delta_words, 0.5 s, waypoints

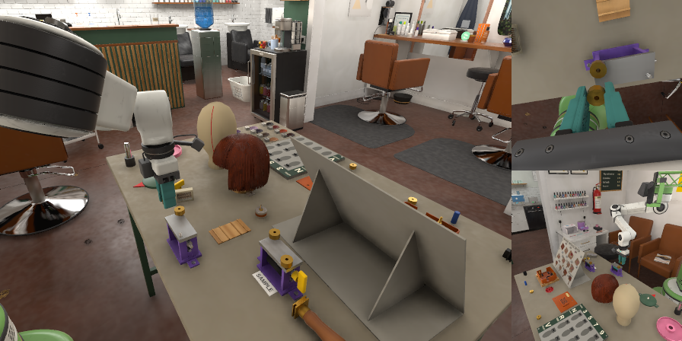R -213 421 610, 0 100 0, 55 0 -84, 25. Base. Camera 550, 0 49 87, 100 -1 0

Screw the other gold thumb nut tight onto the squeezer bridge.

R right 39 up 3 near 68 ccw 39 close 24 B499500500
